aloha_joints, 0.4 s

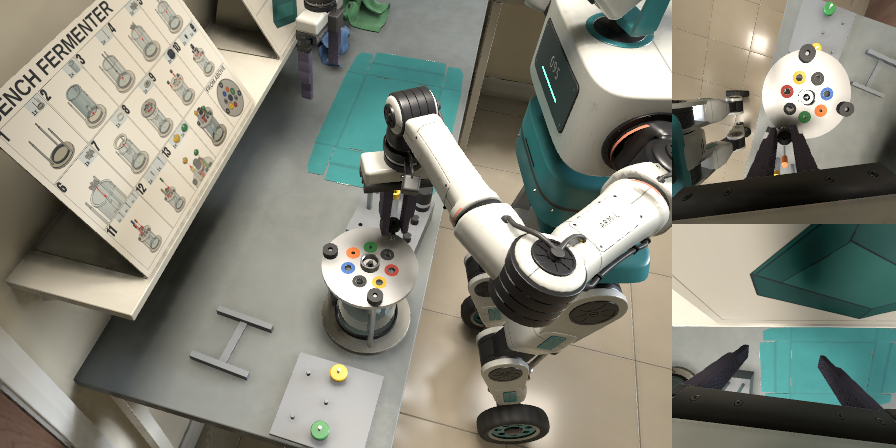R joints 103 37 -97 76 -80 94 -118, 550 -240 232, 0 0 -100, -39 -92 0, 128. L joints 101 44 -92 114 -81 91 -11, 406 168 209, 1 0 -100, 99 16 1, 24. Torso joints 386. Base. Camera 500 791 973, 1 -63 -77, -100 -2 0
[1.765, 0.774, -1.611, 1.991, -1.412, 1.595, -0.190, 0.19, 1.800, 0.644, -1.687, 1.322, -1.398, 1.634, -2.068, 1.00, 0.386, 0.000, 0.000, 0.000]

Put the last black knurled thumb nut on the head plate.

[1.759, 0.787, -1.616, 2.001, -1.411, 1.596, -0.192, 0.09, 1.800, 0.643, -1.687, 1.321, -1.398, 1.635, -2.068, 1.00, 0.386, 0.000, 0.000, 0.000]
